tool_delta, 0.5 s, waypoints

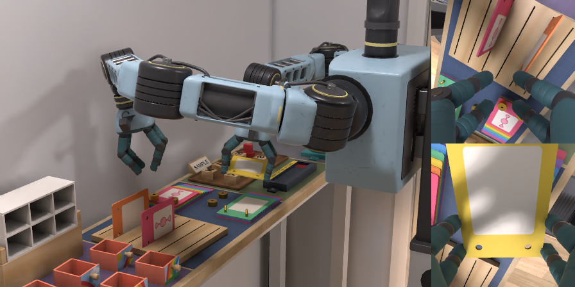R 69 531 1545, -15 99 2, 98 16 -16, 84, tips 19 -50 131, 19 50 131, -19 50 131, -19 -50 131. L -153 476 1431, 23 97 -2, -97 23 12, 20, tips 19 18 132, 19 -18 131, -19 -18 131, -19 18 131. Base. Camera 1455, 0 29 96, 100 1 0

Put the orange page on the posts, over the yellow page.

R509512556481504541485t500515500i500476500m500476500r500524500 L502527529475507552501i500500499m500499500r500501499 B500500500
